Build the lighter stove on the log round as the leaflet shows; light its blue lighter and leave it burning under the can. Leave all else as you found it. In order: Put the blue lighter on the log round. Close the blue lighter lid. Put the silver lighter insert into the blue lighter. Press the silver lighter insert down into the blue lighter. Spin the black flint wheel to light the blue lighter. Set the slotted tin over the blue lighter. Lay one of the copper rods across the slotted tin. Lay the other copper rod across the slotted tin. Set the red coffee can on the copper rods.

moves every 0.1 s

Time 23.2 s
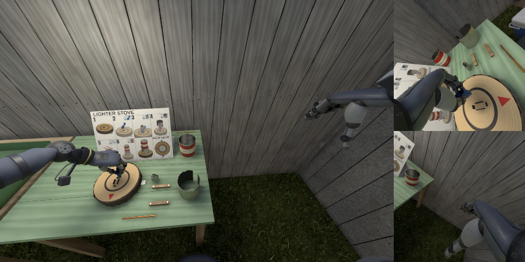C541 R585563315500600500490500600096t515488623i521606624m504606625r487607622l472604602e625521220 L406640329496599514404500472008t516465624i524441625m506443626r490458556l478458551e363565249

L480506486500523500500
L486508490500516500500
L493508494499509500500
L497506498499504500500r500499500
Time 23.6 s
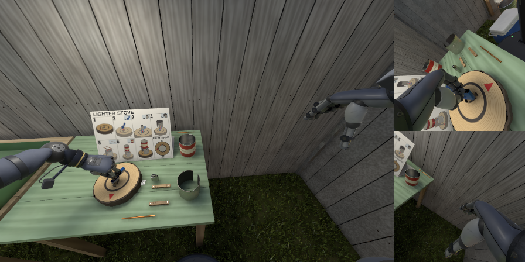C541 R585563315500600500490500600096t515488623i521606624m504606625r487607622l472604602e625521220 L402643325499599514400500492000t516455621i523446623m506449623r490458556l478458551e363567248

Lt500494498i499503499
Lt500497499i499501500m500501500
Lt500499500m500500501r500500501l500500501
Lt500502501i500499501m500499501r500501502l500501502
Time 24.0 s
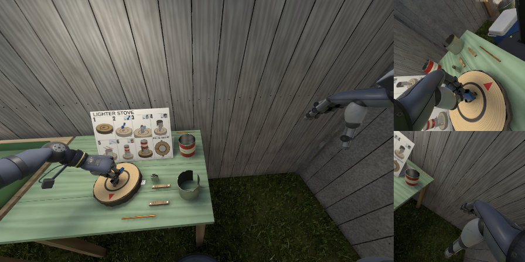C541 R585563315500600500490500600096t515488623i521606624m504606625r487607622l472604602e625521220 L401643325499599514400500493000t516456622i523445624m506449623r490457556l478458551e363567249

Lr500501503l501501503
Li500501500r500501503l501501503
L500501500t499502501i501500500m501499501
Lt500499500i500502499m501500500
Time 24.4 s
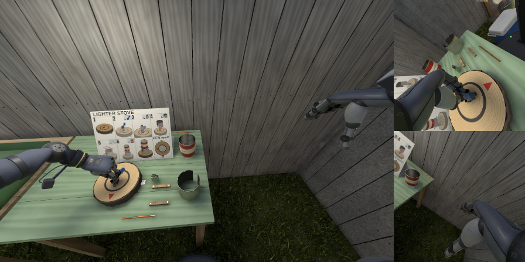C541 R585563315500600500490500600096t515488623i521606624m504606625r487607622l472604602e625521220 L401643325499599514400500493000t516458623i524444625m506449624r490458560l479460554e363567249

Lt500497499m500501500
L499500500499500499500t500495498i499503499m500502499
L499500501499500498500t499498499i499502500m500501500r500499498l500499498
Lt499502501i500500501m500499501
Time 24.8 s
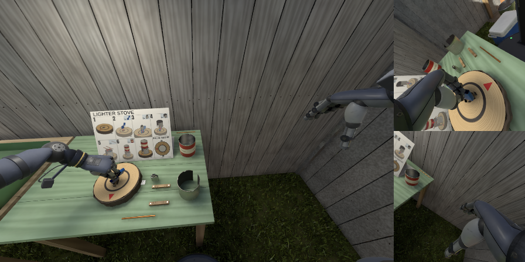C541 R585563315500600500490500600096t515488623i521606624m504606625r487607622l472604602e625521220 L401643325501599513400502493000t516456622i523445625m506449624r490458559l479459554e363567249

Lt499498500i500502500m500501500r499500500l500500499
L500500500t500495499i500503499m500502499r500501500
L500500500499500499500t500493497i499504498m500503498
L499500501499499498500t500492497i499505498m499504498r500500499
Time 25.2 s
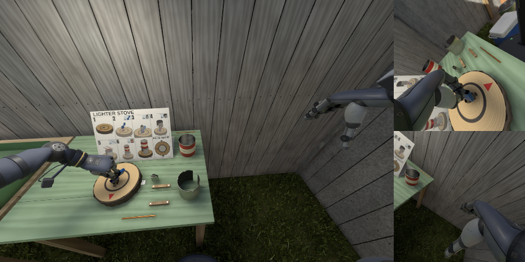C541 R585563315500600500490500600096t515488623i521606624m504606625r487607622l472604602e625521220 L401643326502599512400503493000t517455622i523447624m506449624r490459559l478459553e363567250

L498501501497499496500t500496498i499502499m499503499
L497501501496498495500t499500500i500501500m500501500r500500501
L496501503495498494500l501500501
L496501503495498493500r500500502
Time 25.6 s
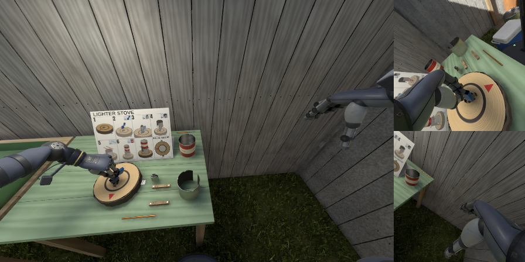C541 R585563315500600500490500600096t515488623i521606624m504606625r487607622l472604602e625521220 L400643326510599506401510490000t516456622i523447624m506449624r490458559l479459554e364568252

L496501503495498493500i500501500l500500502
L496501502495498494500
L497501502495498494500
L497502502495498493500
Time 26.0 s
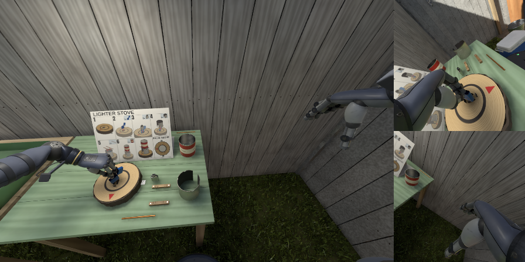C541 R585563315500600500490500600096t515488623i521606624m504606625r487607622l472604602e625521220 L399643327520598499403519485000t516456623i523447625m506449624r490458560l478459555e366571255

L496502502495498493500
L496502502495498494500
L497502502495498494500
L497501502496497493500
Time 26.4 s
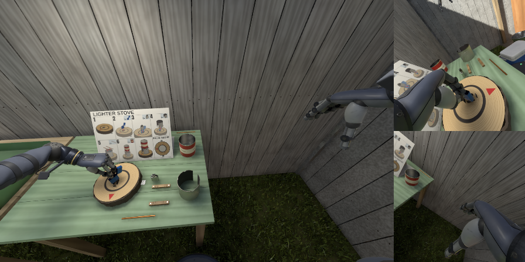C541 R585563315500600500490500600096t515488623i521606624m504606625r487607622l472604602e625521220 L398644328530595493406528481000t516456623i523447625m506449624r490458560l478459555e367573259

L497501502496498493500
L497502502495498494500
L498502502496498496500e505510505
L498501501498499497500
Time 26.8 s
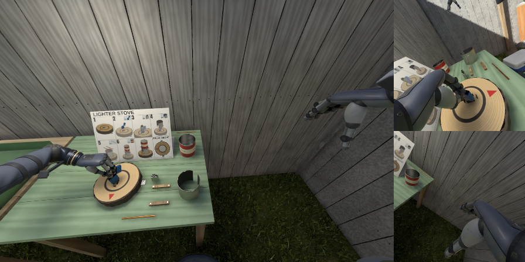C541 R585563315500600500490500600096t515488623i521606624m504606625r487607622l472604602e625521220 L397644328537592488409534476000t516456623i523447625m506449624r490458560l478459555e370577261

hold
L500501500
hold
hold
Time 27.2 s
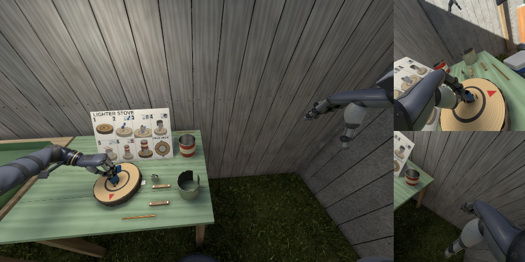C541 R585563315500600500490500600096t515488623i521606624m504606625r487607622l472604602e625521220 L397644328538592488409535476000t516456623i523447625m506449624r490458560l478459555e370578262

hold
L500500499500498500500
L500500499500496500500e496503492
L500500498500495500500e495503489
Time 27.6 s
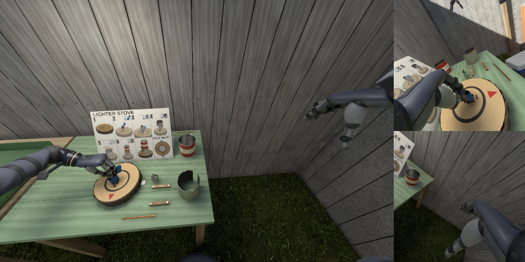C541 R585563315500600500490500600096t515488623i521606624m504606625r487607622l472604602e625521220 L397644328539592489410535473000t516456623i523447625m506449624r490458560l478459555e369579260

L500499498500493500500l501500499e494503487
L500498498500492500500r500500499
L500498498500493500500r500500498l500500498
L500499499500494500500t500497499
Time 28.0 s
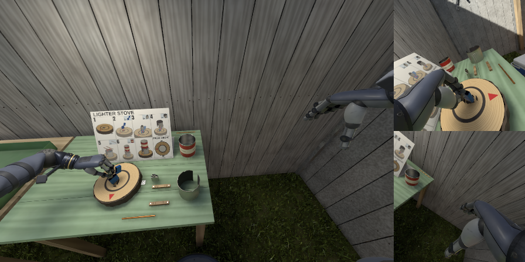C541 R585563315500600500490500600096t515488623i521606624m504606625r487607622l472604602e625521220 L397644327539592493413534464000t516456623i523447625m506449624r490458560l479459554e367579254

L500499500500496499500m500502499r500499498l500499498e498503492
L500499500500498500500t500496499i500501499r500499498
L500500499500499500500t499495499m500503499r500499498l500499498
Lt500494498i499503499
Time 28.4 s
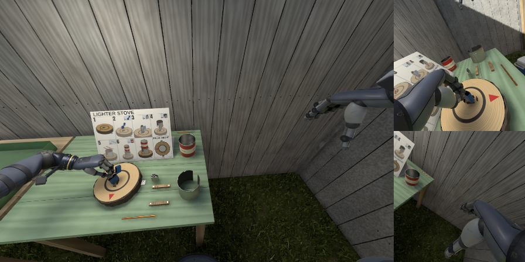C541 R585563315500600500490500600096t515488623i521606624m504606625r487607622l472604602e625521220 L397643327540592495415535460000t516455623i524447624m507449624r490457557l478458552e366579252

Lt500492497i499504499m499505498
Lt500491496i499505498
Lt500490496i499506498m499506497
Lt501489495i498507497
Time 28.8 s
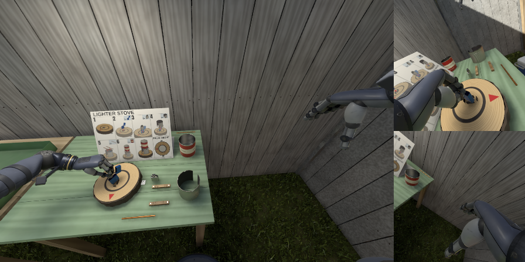C541 R585563315500600500490500600096t515488623i521606624m504606625r487607622l472604602e625521220 L397643327540592495415535460000t516455622i524447625m506450624r490457557l478458551e366579252

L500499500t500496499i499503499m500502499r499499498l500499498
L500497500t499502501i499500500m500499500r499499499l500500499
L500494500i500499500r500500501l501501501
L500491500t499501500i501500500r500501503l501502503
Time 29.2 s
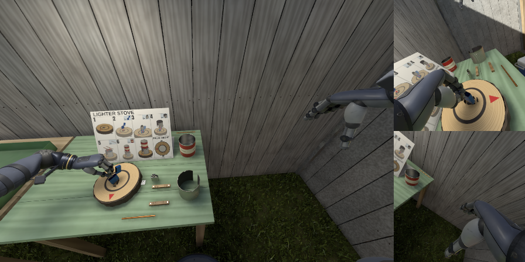C541 R585563315500600500490500600096t515488623i521606624m504606625r487607622l472604602e625521220 L397642327540592495415535460000t516457623i523446625m506449624r490457556l478459551e366579252

L500485499i500501500r500502504l501501504
L500480498501501501500r500501502l500500501
L501481498503506502500t499505501i500497501m501496501r500501502l500500502
L503485498505512504500t499513501i501490500m501487501r500501505l500500503
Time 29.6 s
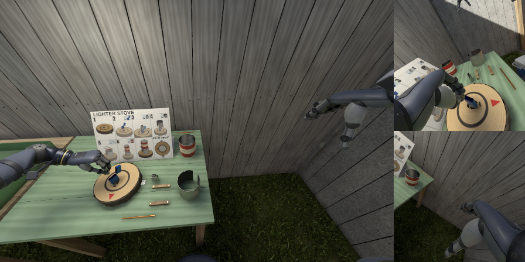C541 R585563316500600500490500600096t515488623i521606624m504606625r487607622l472604602e625521220 L397634327537593495412534467000t515459624i524445625m506447625r490459560l478459554e365576250

L504491499507517507500t499519501i500485500m500483501r500500504l501502505
L504495499508520509500i500487500m500485501r500500504l501501504
L504496499509522509500m500491500r500500502l501501503
L505497498510522509500r500500502l500500502
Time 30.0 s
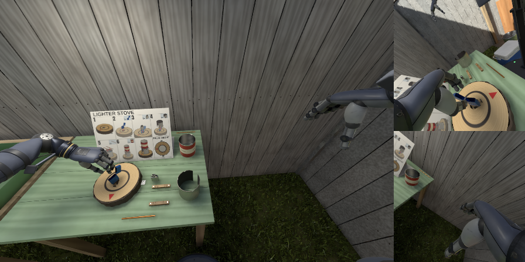C541 R585563315500600500490500600096t515488623i521606624m504606625r487607622l472604602e625521220 L398632326526597497404526494029t515475624i524431625m506431626r490459564l479461558e366575254

L505497498510522509500r500501501e502492509
L504497498510522509500r500501501
L504496498509522509500
L504497498509521509500
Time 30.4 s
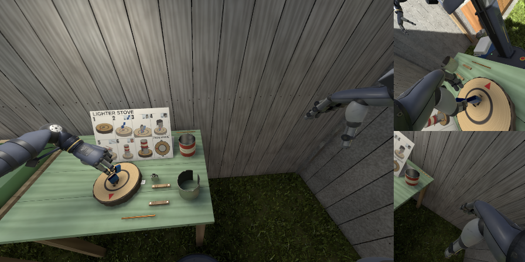C541 R585562315500600500490500600096t515488623i521606624m504606625r487607622l472604602e625521220 L400630326511599507406508533032t515476624i524430626m507430625r490460566l478461560e367571257

L503498499507517507500
L502499498505512505500
L501499499503506503500
hold
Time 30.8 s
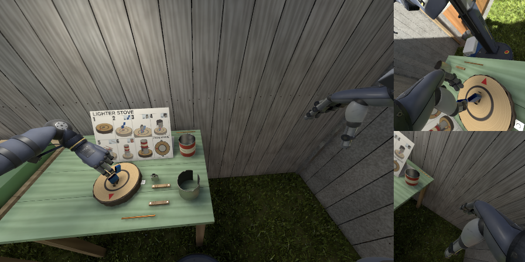C541 R585562315500600500490500600096t515488623i521606624m504606625r487607622l472604602e625521220 L400630325506599513412499548032t515476624i524430626m507430625r490460566l478461560e367571258

hold
hold
hold
L500505500
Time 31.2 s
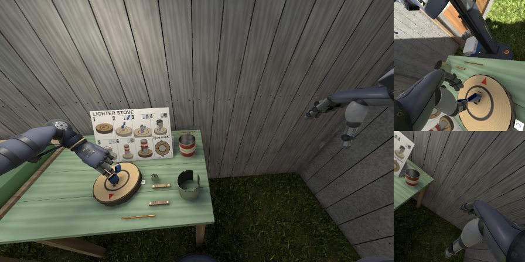C541 R585562315500600500490500600096t515488623i521606624m504606625r487607622l472604602e625521220 L400630325506599513412500547032t515476624i524430626m507430625r490460566l478461560e367571258

L501511500499501500500
L501518500
L500522501500501499500
L500521501
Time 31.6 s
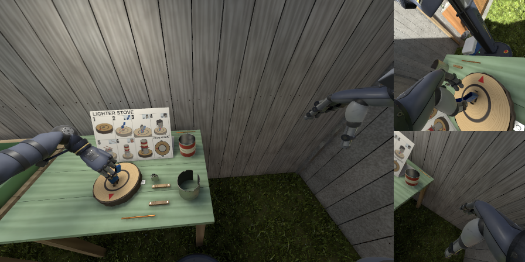C541 R585562315500600500490500600096t515488623i521606624m504606625r487607622l472604602e625521220 L400638326507599512413501549032t515476624i524430626m507430625r490460566l478461560e368573260

L500519500
L500517499
L500516499
L500512500
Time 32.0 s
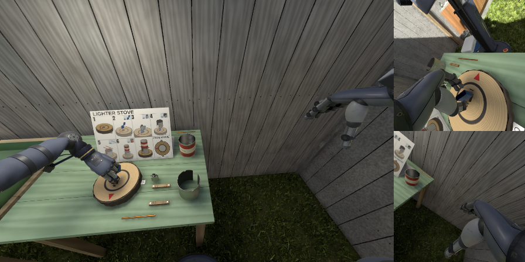C541 R585562315500600500490500600096t515488623i521606624m504606625r487607622l472604602e625521220 L401645325507599512413501549032t515476624i524430626m507430625r490460566l478461560e369576261

L500508500
L500504500
hold
hold
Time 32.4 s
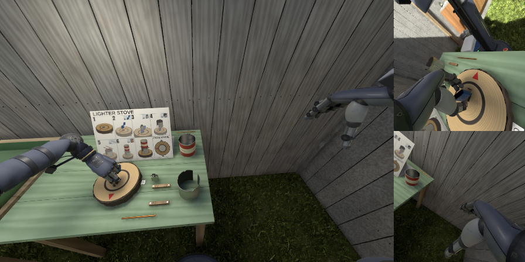C541 R585562315500600500490500600096t515488623i521606624m504606625r487607622l472604602e625521220 L401647325507599512413501549032t515476624i524430626m507430625r490460566l478461560e369577261

Lt500496500i500505500m500504500
Lt500495500i500506500m500505500
Li500506500m500505500
Lt500496500i500506500m500505500
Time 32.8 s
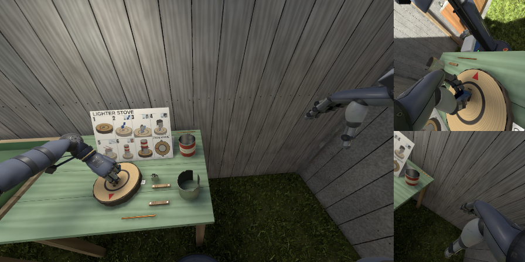C541 R585562315500600500490500600096t515488623i521606624m504606625r487607622l472604602e625521220 L401647325507599512413501549022t515472624i524436626m507434625r490460566l478461560e369577261

Lt500496500i500506500m500505500
Lt500496500i500506500m500505500
Lt500496500i500506500m500505500
Lt500496500i500506500m500505500
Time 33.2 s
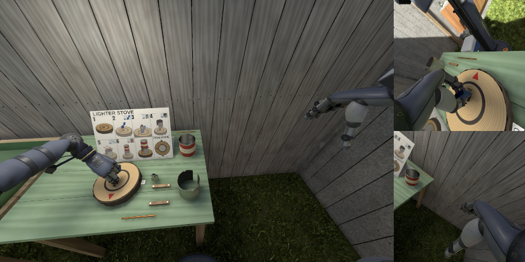C541 R585562315500600500490500600096t515488623i521606624m504606625r487607622l472604602e625521220 L401647325507599512413501549012t515468624i524442626m507440625r490460566l478461560e369577261

Lt500501500i500502499m500505500
Lt500501500m500505500
Lt501494499i499504499m500502499
Lt502485496i498507499m499503498r500499498l501500498
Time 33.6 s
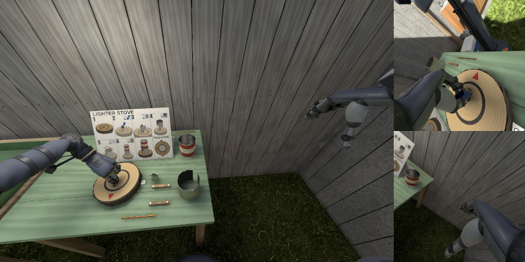C541 R585562315500600500490500600096t515488623i521606624m504606625r487607622l472604602e625521220 L401646325507599512413501549011t515470625i524444625m507444626r490460566l478461560e369577261

Lt502479493i498510497m499505496r500500497
Li498510496m499507496l501500497
Li498512495m500508496r500500497
Lr500500497l501500497
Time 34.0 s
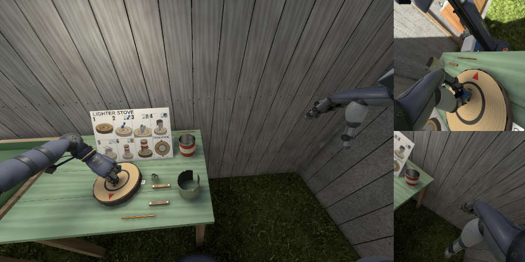C541 R585562315500600500490500600096t515488623i521606624m504606625r487607622l472604602e625521220 L400647325507599512413501549008t514467624i525445626m507443625r490460562l479461557e369577261

hold
Lt503482494r500500497l500500498
Li496511496l500500498
hold
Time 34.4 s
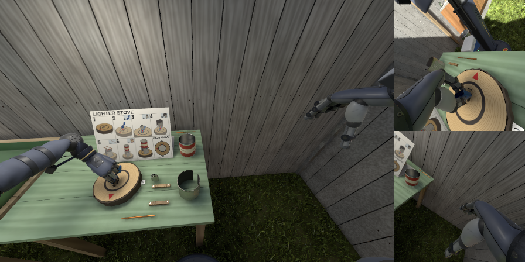C541 R585562315500600500490500600096t515488623i521606624m504606625r487607622l472604602e625521220 L401647325507599512413501549008t514467624i524445626m507443625r490460559l479461554e369577261

L500499500r500499498l500499498
L500497500500499500500
L500496500500496500500
L501496500500493500500r500499498l500499499e497494495
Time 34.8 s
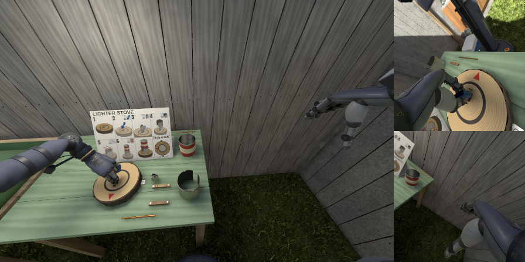C541 R585562315500600500490500600096t515488623i521606624m504606625r487607622l472604602e625521220 L401646325507599512411501545008t514467624i524445626m507443625r490459558l479460552e369577260

L501497499500488500500
L501498499500485500500
L501499499500484500500r499499499l500499499
L501498499500483500500
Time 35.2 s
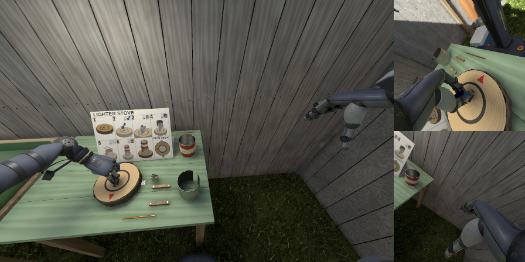C541 R585563315500600500490500599096t515488623i521606624m504606625r487607622l472604602e625521220 L401646325504599513403500524008t514467624i524445626m507443625r490458556l478458551e367576256

L501499499500483499500
L501499499500484499500
L501498499500484500500
L501498499500485500500
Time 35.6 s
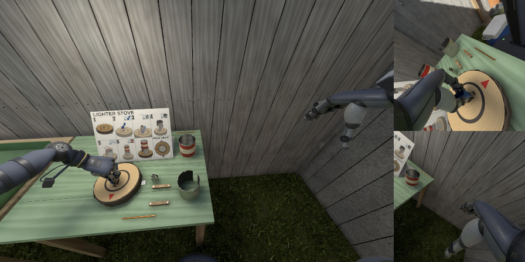C541 R585563315500600500490500600096t515488623i521606624m504606625r487607622l472604602e625521220 L401645325501599513400501503008t514467624i524445626m507443625r490458556l478458551e364574249

L501499499501489500500
L501500500501494500500
L501500500500497500500
hold
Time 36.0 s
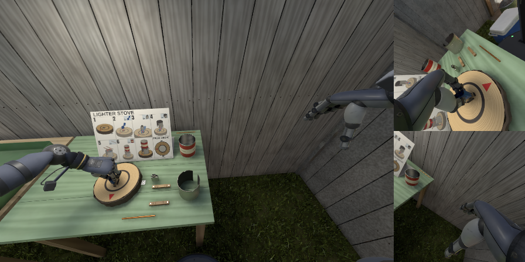C541 R585563315500600500490500600096t515488623i521606624m504606625r487607622l472604602e625521220 L402645325500599514400501491008t514467624i524445626m507443625r490458556l478458551e363574246

hold
hold
hold
L499500500503499495500
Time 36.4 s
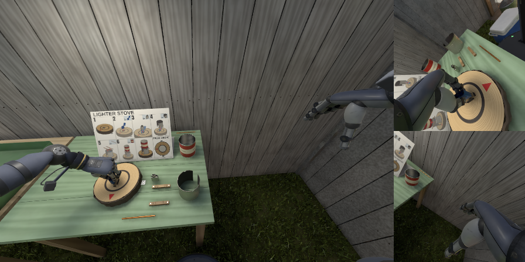C541 R585563315500600500490500600096t515488623i521606624m504606625r487607622l472604602e625521220 L402645325500599514400502491008t514467624i524445626m507443625r490458556l478458551e363574246

L498501499505498489500
L497503498506497486500t504482494i497512495r500499500
L497503499507497486500
L496503500507497488500
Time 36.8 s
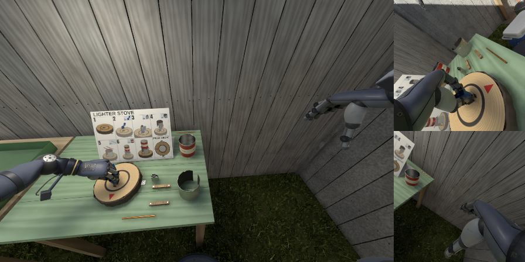C541 R585563315500600500490500600096t515488623i521606624m504606625r487607622l472604602e625521220 L401646325517596523403520488008t514467624i523445626m507443625r490457556l478458551e363575242

L497503500506498490500
L499504499503499494500
L500504499
L500503499500500499500
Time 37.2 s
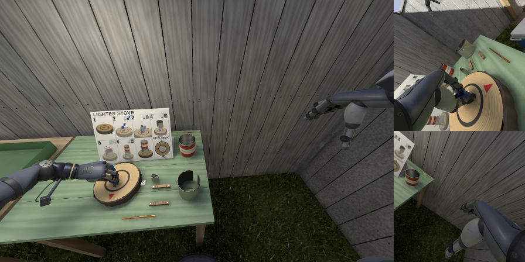C541 R585563315500600500490500600096t515488623i521606624m504606625r487607622l472604602e625521220 L401647325525593528405530487008t514467624i523445626m507443625r490457556l478458551e363577240

L499503499
L498502498
L498502497500500501500
L499502498498500503500m499507497
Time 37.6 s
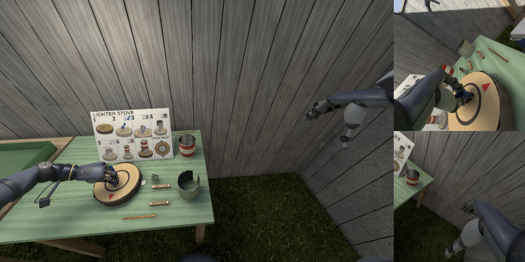C541 R585563315500600500490500600096t515488623i521606624m504606625r487607622l472604602e625521220 L400648324525593528405530487008t515467624i523445626m507443625r490457556l478458551e362577240

L501503500496500505500
L503503502494501508500e501496510
L504503503492501510500
L504503503491501510500
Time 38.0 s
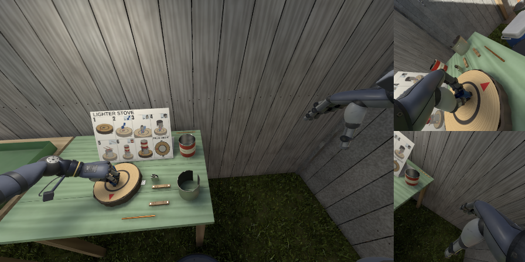C541 R585563315500600500490500600096t515488623i521606624m504606625r487607622l472604602e625521220 L401649324515597520403518486008t514467624i523445626m507443625r490457556l478458551e363576243

L504503503493500509500
L502502502496500506500
hold
hold
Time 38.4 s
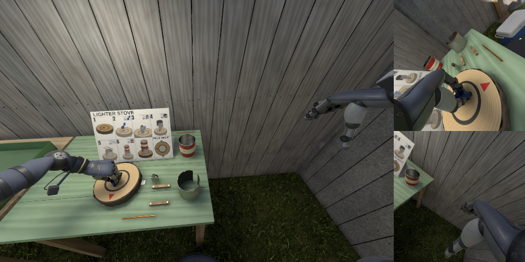C541 R585563315500600500490500600096t515488623i521606624m504606625r487607622l472604602e625521220 L401650325507599513401509486008t514467624i523445626m507443625r490457556l478458551e363576247

hold
Lt502491498i499507498m499503499
Lt500501500i500501500m500501500
Lt500502500i500499500m500499500
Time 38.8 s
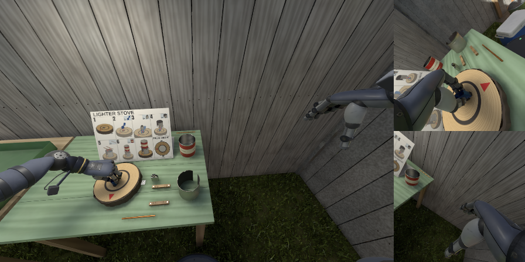C541 R585563315500600500490500600096t515488623i521606624m504606625r487607622l472604602e625521220 L401650325507599513401509486009t514468625i523444626m506443626r490457556l478458551e364576247

Lt500503500i499497500m500497500
Lt500503500i500496500m500496500
Lt501507500i500488500m500491500r500501502l500501501
Li500488499m500490500r500503503l501503503
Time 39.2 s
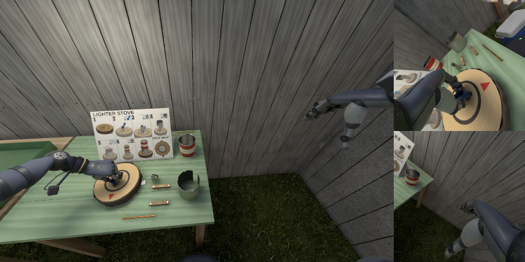C541 R585563315500600500490500600096t515488623i521606624m504606625r487607622l472604602e625521220 L401650325507599513401509486022t515474625i523437626m506436625r490458557l478459551e364576247

Lt501504500i500491499r500502506l500501504
Lr500501504l501501504
Li501499500l501501507
L500496500r500500502l501501506
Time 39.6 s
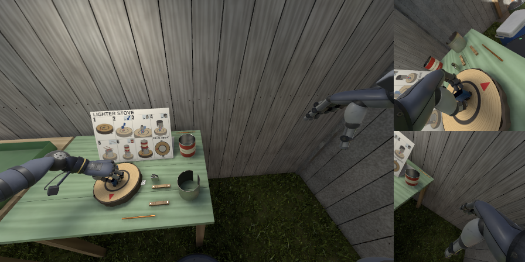C541 R585563315500600500490500600096t515488623i521606624m504606625r487607622l472604602e625521220 L401650325507599513401509486031t515476625i523431625m506430625r490459562l479461558e364576247

L500488499r500500502l501501505
L500477500r500500502l500500502
L500466500r500500502l501500500
L500464500r500500502l500499499
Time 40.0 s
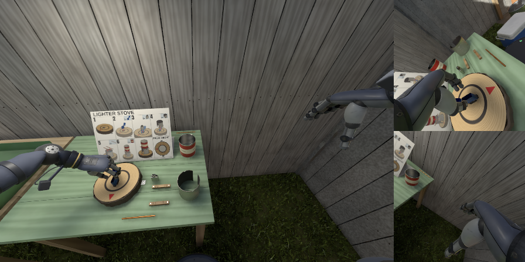C541 R585563315500600500490500600096t515488623i521606624m504606625r487607622l472604602e625521220 L401639325507599513401509486031t515476625i524431625m506430625r490460564l479461561e363573245

L500472500r500500502
L500483500l500500499
L500493500
hold
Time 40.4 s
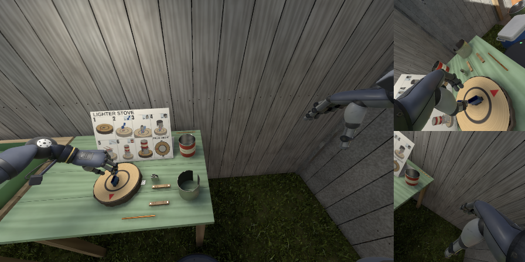C541 R585563315500600500490500600096t515488623i521606624m504606625r487607622l472604602e625521220 L401633325507599513401509486031t515476625i524431625m506430625r490460566l478461560e362570243

hold
L501496501500499500500
L503492501500497500500t500501500i500499500m500499500
L508489501500492500500
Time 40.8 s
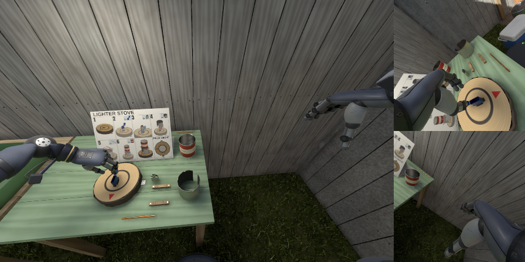C541 R585563315500600500490500600096t515488623i521606624m504606625r487607622l472604602e625521220 L402631325507599513402509484031t515476625i524430625m506430625r490460566l478461559e362570243

L514489502500487501500
L521491504499479501500
L526495506499474502500
L528498506499472502500e499494499
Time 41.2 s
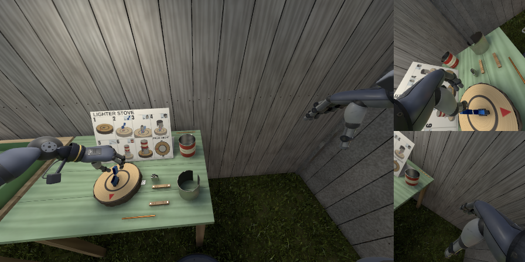C541 R585563315500600500490500600096t515488623i521606624m504606625r487607622l472604602e625521220 L410628327500599513410506456032t515477625i524430625m506430626r490460566l478461559e361568240

L528500506500472501500e500495503
L527500506500473501500
L527501505499474501500
L527503506499474501500e506512520
